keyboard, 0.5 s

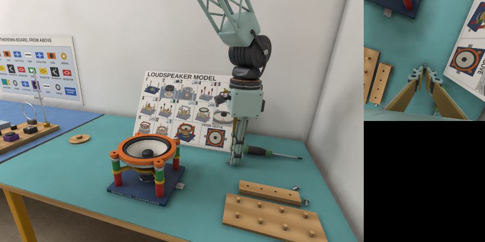R 187 351 579, 0 100 0, 9 0 100, 9. Camera 375, 1 36 93, 100 -2 0

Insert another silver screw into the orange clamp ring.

> a31 r78 s19 k9 e9 j4 x9
